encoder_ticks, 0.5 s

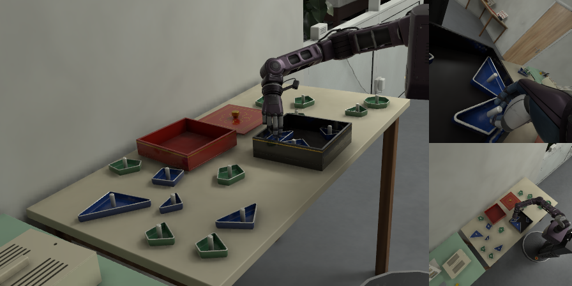R joints 72 26 -86 76 113 -63 -73, 491 9 55, 2 8 -100, -36 93 6, 20, tips 12 23 105, 20 56 106, 5 56 106, -8 34 53, -18 33 48. Torso joints 648. Base. Camera 28 1419 673, 40 -83 -40, -91 -40 -8
2864,2339,1072,2907,3332,1328,1213,20,12,23,105,20,56,106,5,56,106,-8,34,53,-18,33,48,648,0,0,2048

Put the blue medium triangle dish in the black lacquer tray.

2904,2351,1091,2943,3339,1297,1258,19,13,23,105,20,55,106,5,55,106,-8,34,55,-18,33,49,648,0,0,2048
